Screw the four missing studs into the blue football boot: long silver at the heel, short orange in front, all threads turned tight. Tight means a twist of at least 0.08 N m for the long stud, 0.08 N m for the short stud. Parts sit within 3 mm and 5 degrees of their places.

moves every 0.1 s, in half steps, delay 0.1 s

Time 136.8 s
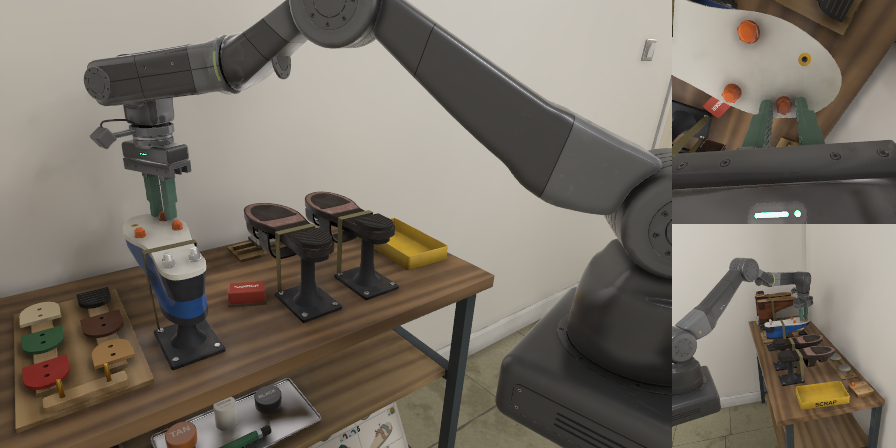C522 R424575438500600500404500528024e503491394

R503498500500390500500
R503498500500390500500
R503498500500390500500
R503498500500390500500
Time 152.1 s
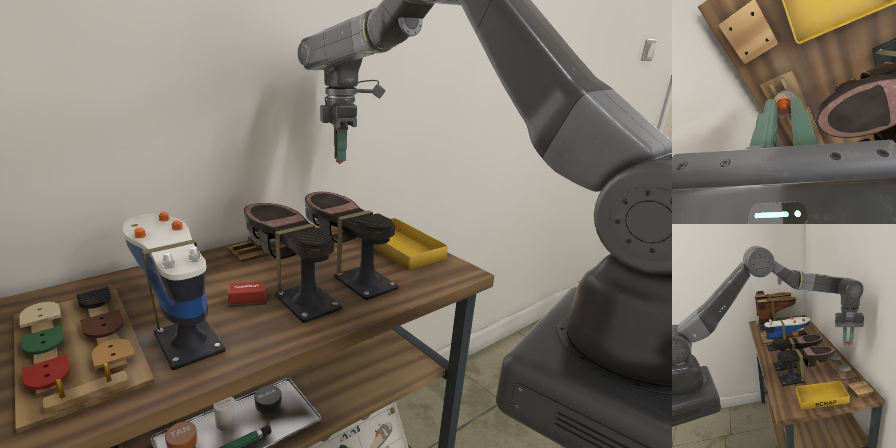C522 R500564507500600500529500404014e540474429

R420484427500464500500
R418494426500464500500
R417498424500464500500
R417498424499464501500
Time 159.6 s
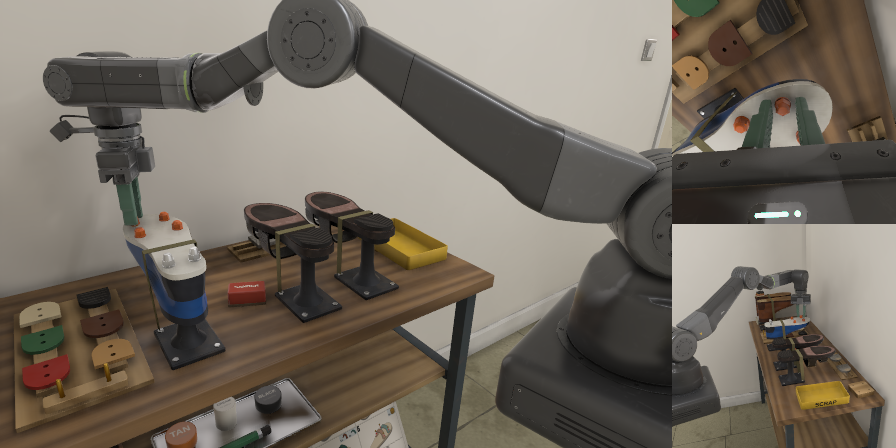C522 R414574431500600500470500595024e496501391

R503498500499394501500
R504498499499392501500
R503498500500392500500
R501498499500390500500
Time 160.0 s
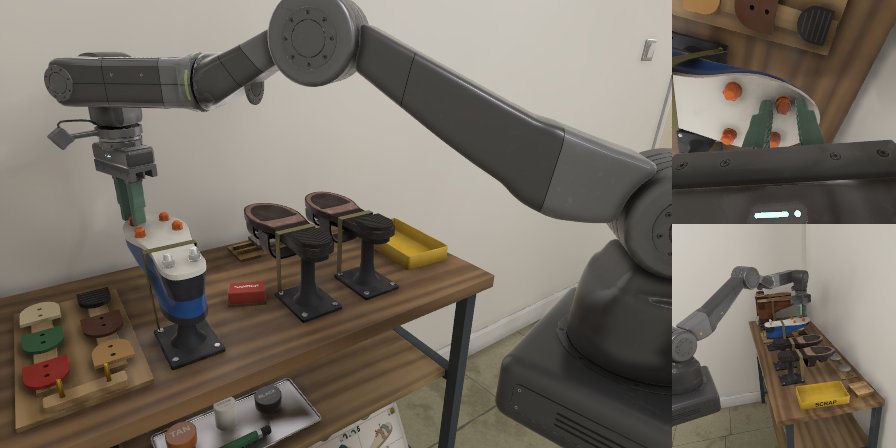C522 R414574431500600500410500544024e496501391

R503498500500390500500
R504496499500390500500
R504496499500390500500
R503498500500390500500
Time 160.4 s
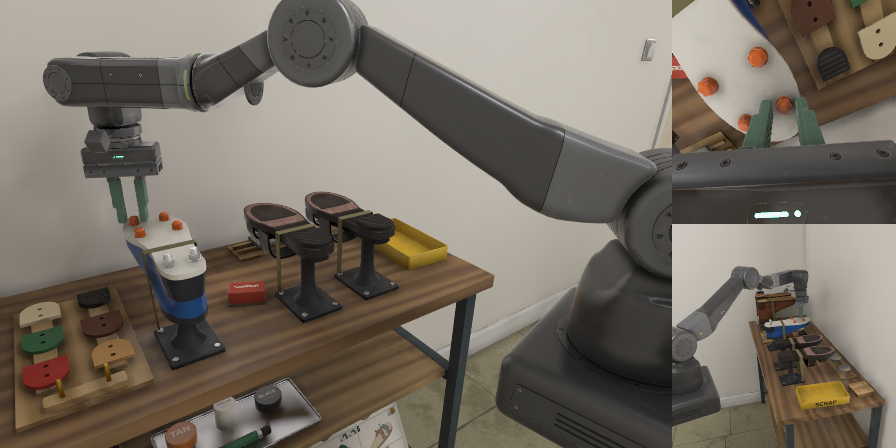C522 R414574431500600500407500462024e496501391

R503498500499390501500
R503498500499390501500
R503498500500390500500
R503498500500390500500
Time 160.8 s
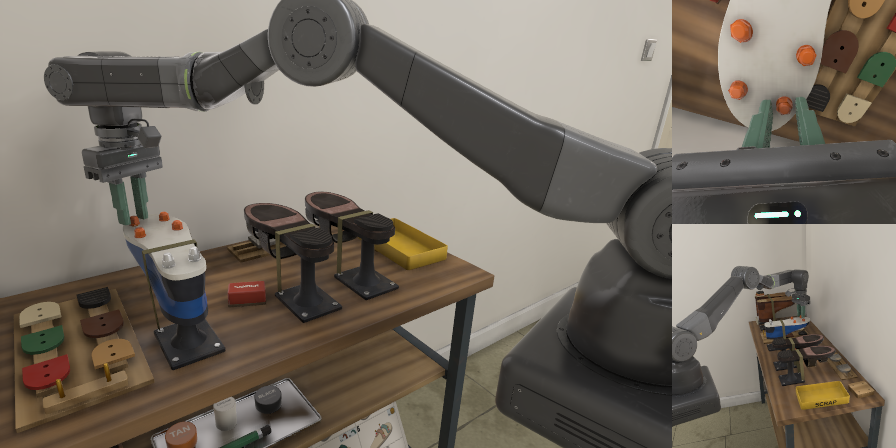C522 R414574431500600500466500406024e496501391

R503498500500390500500
R503498500501392501500
R504498499501392501500
R504498499500390500500
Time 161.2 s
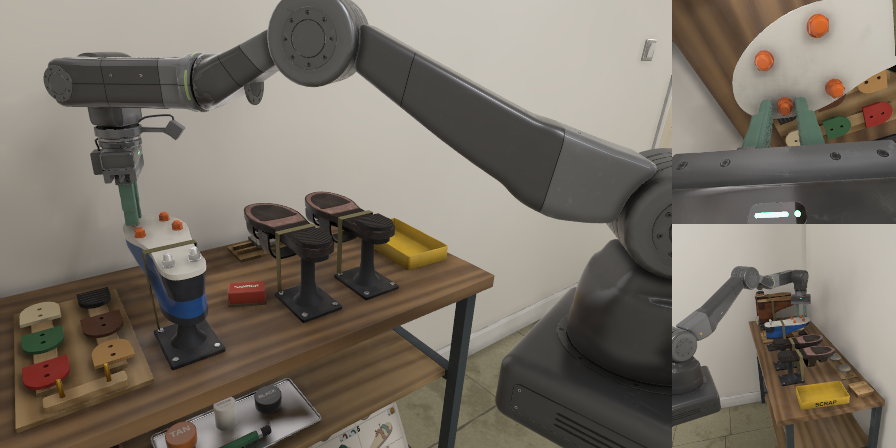C522 R414574431500600500546500411024e497500391

R503498500500390500500
R503498500500390500500
R503498500500390500500
R503498500500390500500
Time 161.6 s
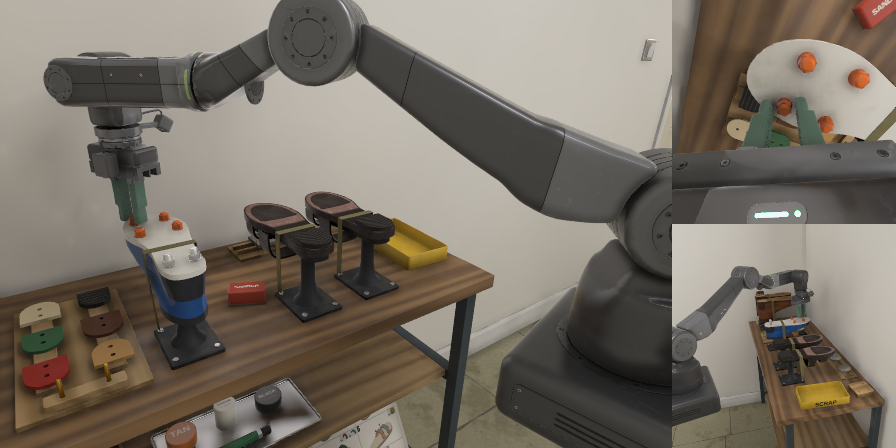C522 R414574431500600500597500475024e496501391

R503498500500392500500
R503496500500400500500
R503498500500416500500
R503498500500450500500
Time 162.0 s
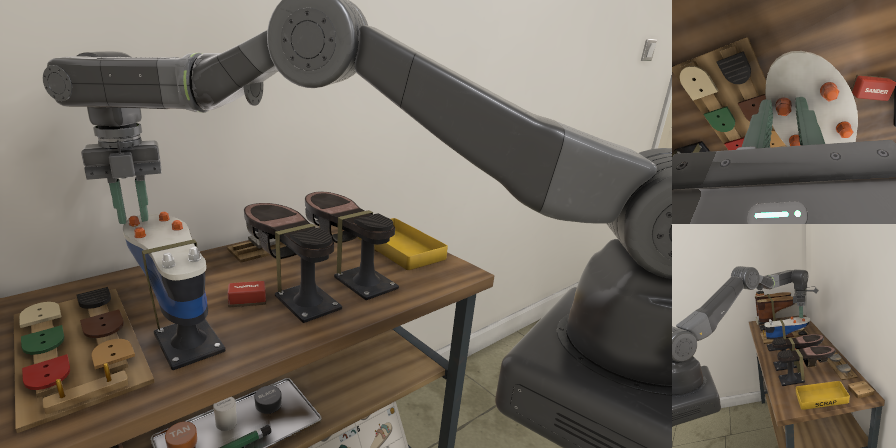C522 R414574431501600500588499547024e496501391

hold
hold
R503498500500500503484
hold
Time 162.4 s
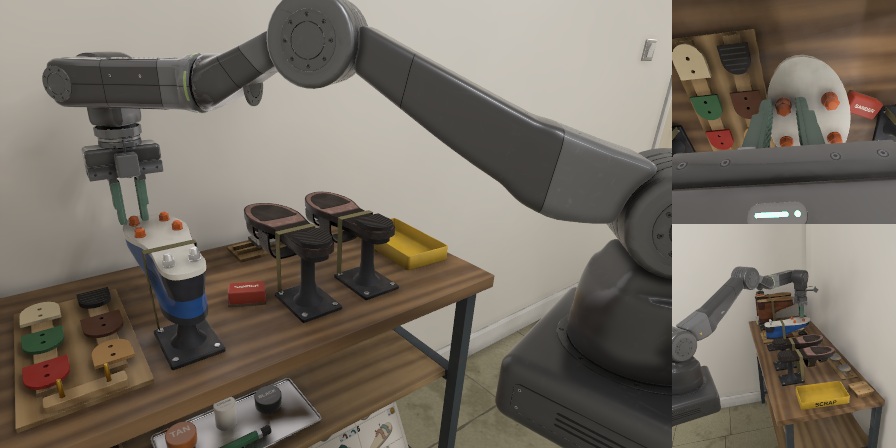C522 R414574431500600500584500554024e496500391

R503496500500500500500
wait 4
R504500499500500500504
hold
hold
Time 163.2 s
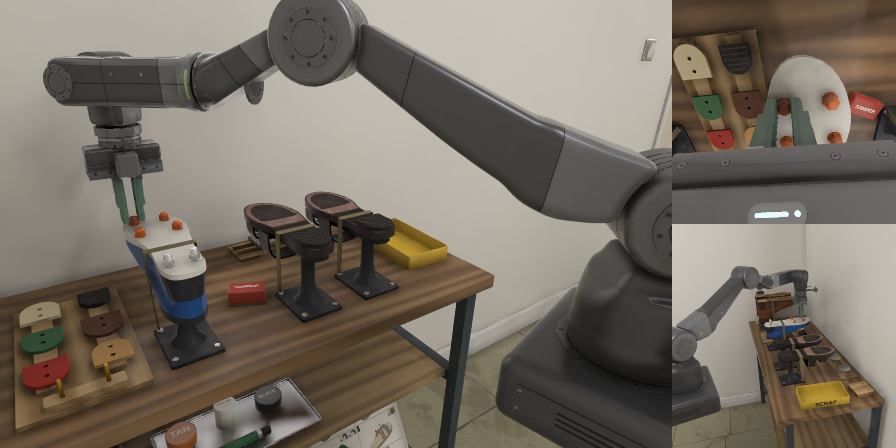C522 R414574431500600500584500554014e496500391

hold
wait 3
R504500499500536500500
R504500499500574500500
R504500499500596500500
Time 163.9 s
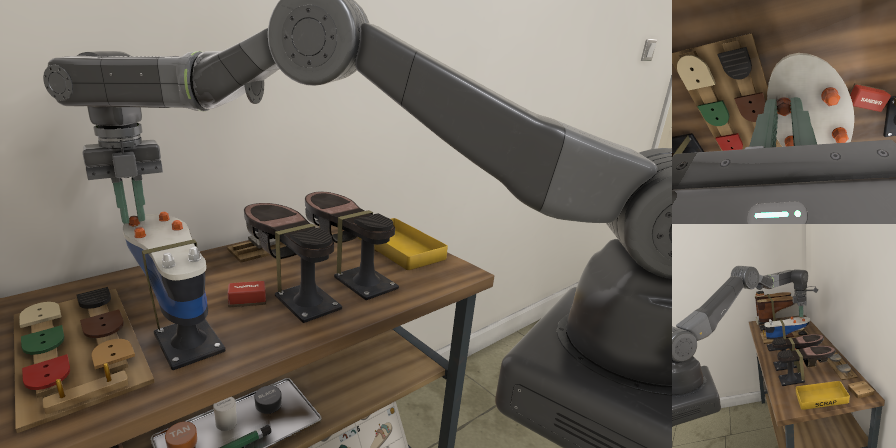C522 R414574431500600500596500529014e497500391

R504500499500606500500
R503500500499608499500
R503500500499608499500
R503500500500610500500
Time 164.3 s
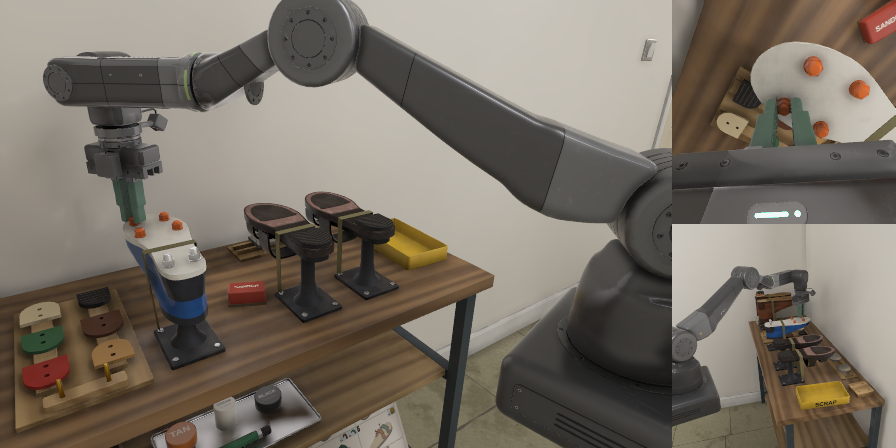C522 R414574431501600500587499451014e496501391

R503500500501610501500
R503500500501610501500
R503500500500610500500
R503500500499610501500
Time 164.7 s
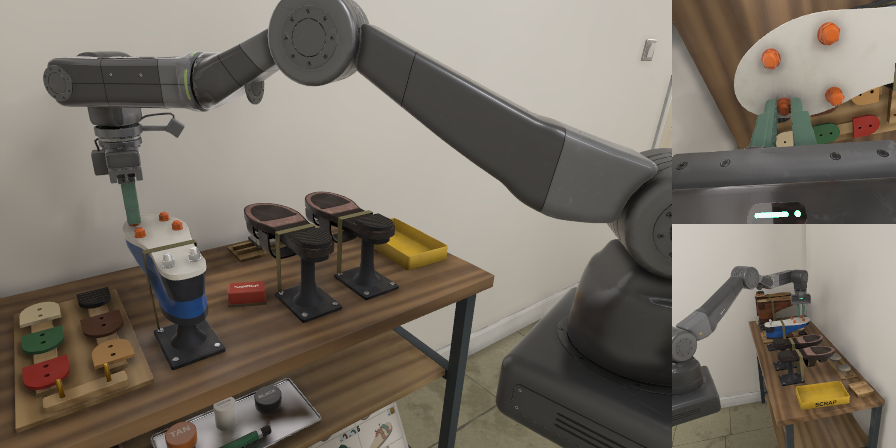C522 R414574431501600500522500402014e496501391

R501500501500610500500
R501500501500610500500
R501500501501610501500
R501500501501610501500
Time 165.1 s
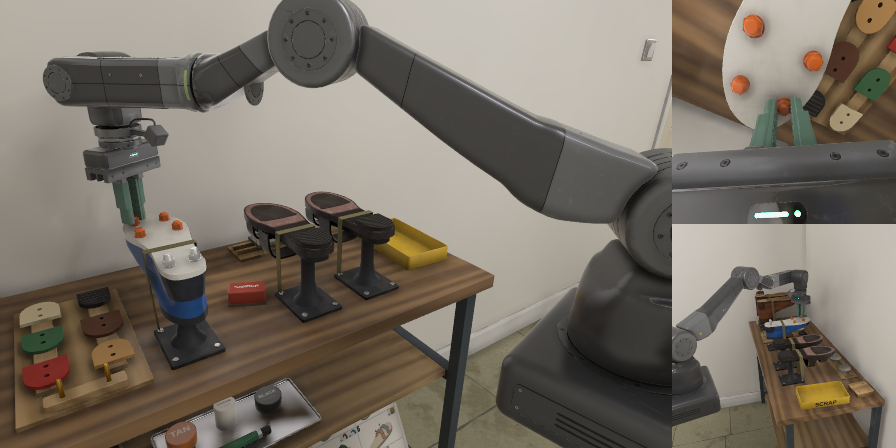C522 R414574431500600500442500418014e496501391

R501500501501610501500
R503500503500610500500
R503500503500610500500
R503500503501610501500
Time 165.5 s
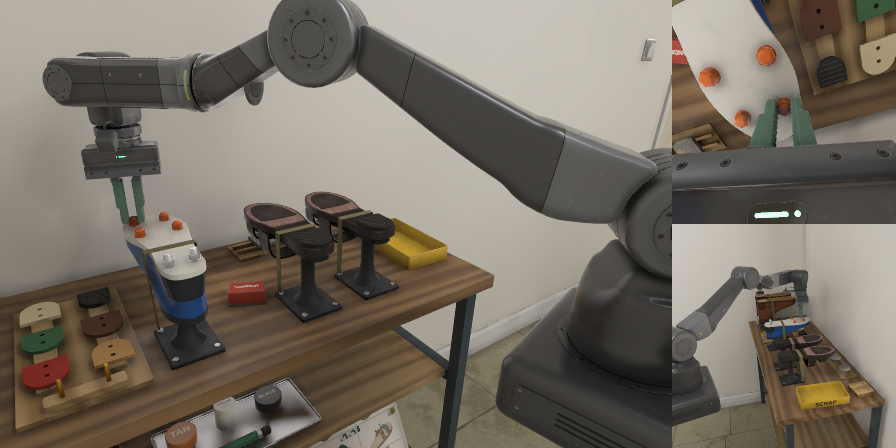C522 R414574431500600500401500488014e496501391

R503500503501610501500
R503500503500610500500
R503500503500610500500
R504500502500610500500
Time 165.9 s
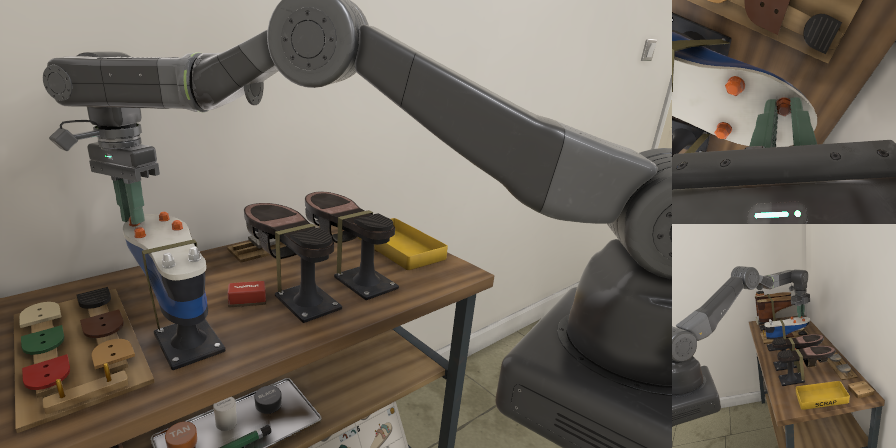C522 R414574431500600500424500565014e496501391

R504498502500608500500
R504500502501600499500
R506500503501584499510
R504498502500550500500
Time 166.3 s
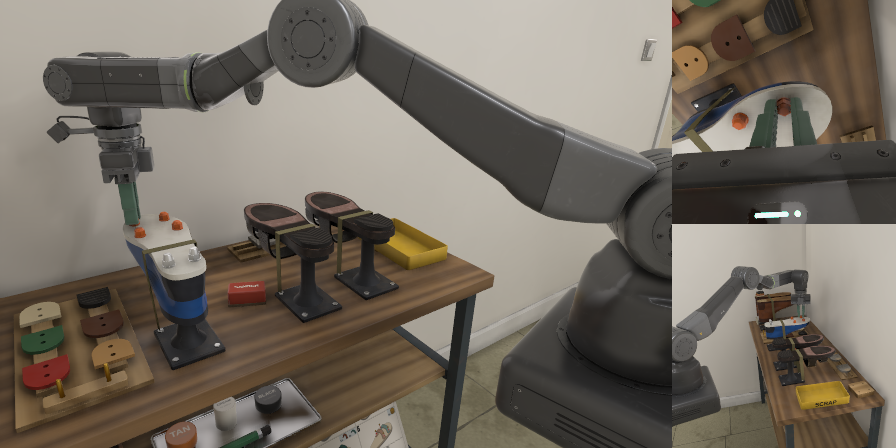C522 R414574431500600500488500599014e496501391

hold
hold
R503498500503494500500
R503498500501464501500
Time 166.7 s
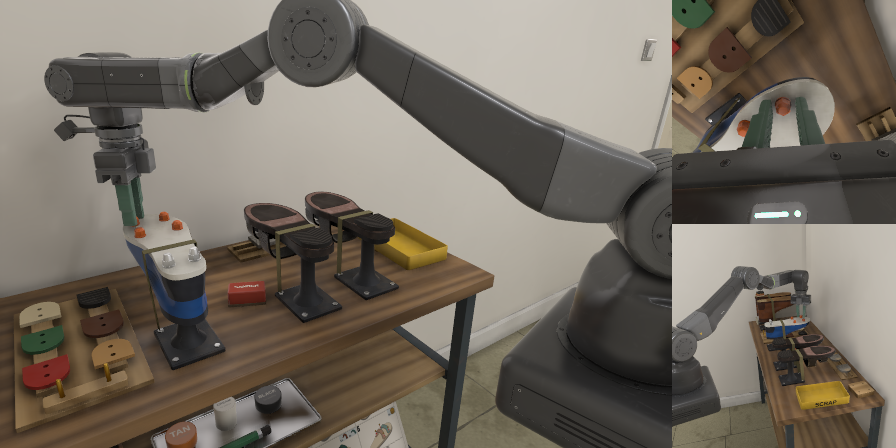C522 R414574431500600500494500600024e496501391

R503498500500430500500
R504496502500408500500
R503498500500396500500
R503496500500390500500
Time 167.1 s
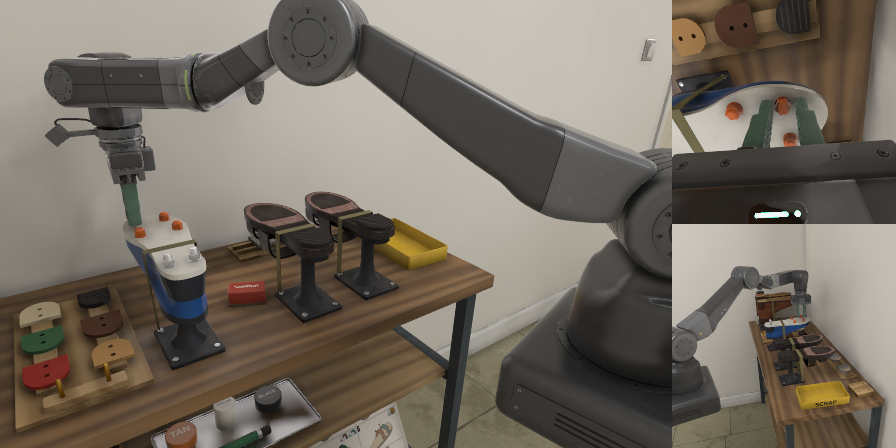C522 R414574431500600500435500576024e497500391

R504498499500390500500
R504498499500390500500
R503498500500390500500
R503498500500390500500
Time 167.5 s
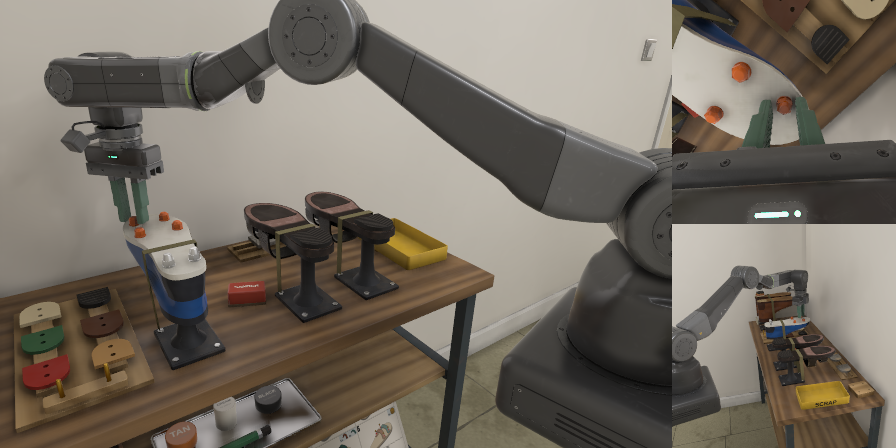C522 R414574431500600500400500503024e497500391

R503498500500390500500
R503498500500390500500
R503498500500392500500
R503498500500392500500
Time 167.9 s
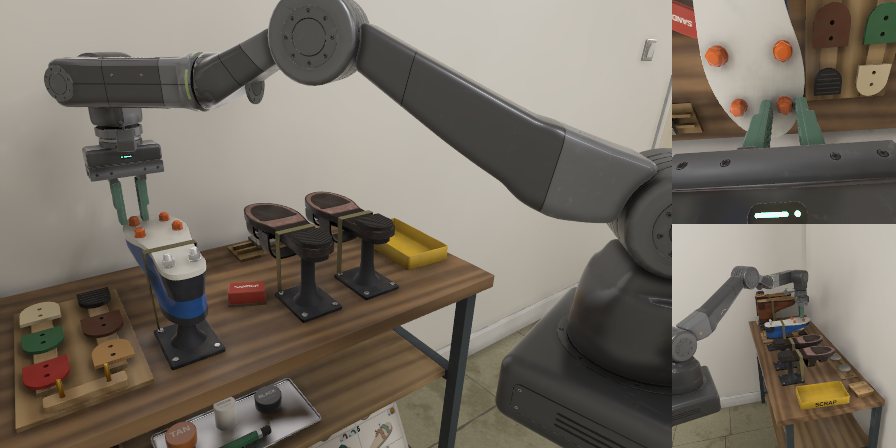C522 R414574431500600500431500428024e497500391

R503498500500390500500
R503498500500390500500
R503498500500390500500
R504498499500390500500
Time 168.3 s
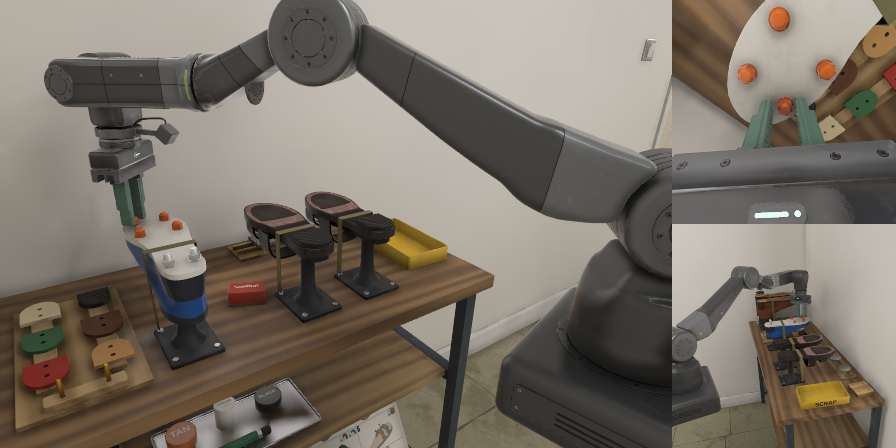C522 R414574431500600500507500400024e496501391

R504498499500390500500
R501496499500390500500
R501498499500390500500
R503498500500390500500
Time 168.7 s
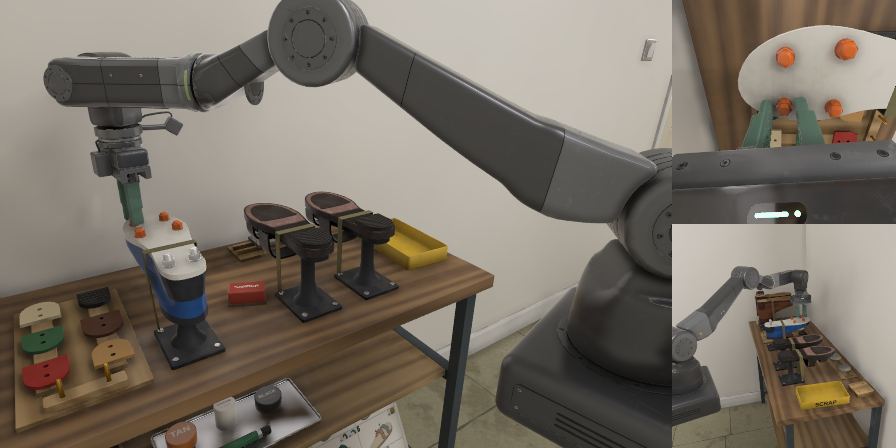C522 R414574431501600500579499438024e496501391

R503496500500390500500
R503498500500392500500
R503498500499392501500
R503498500499400501500
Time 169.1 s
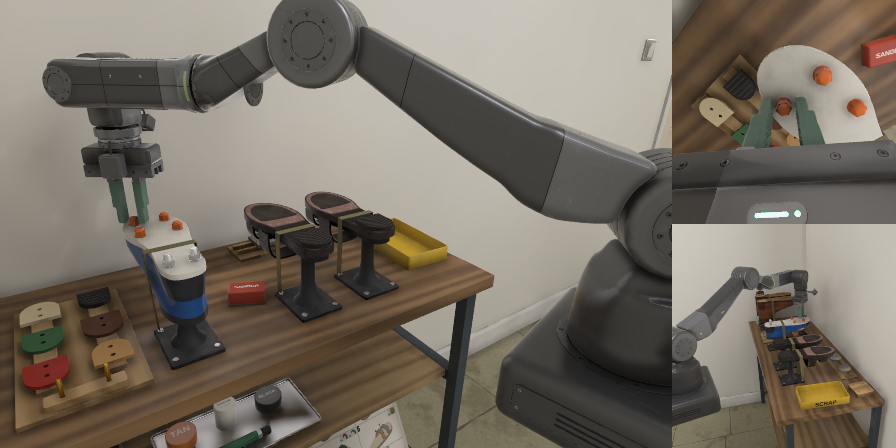C522 R414574431501600500599499516024e496501391

R503496500501416501500
R503498500501450501500
hold
hold
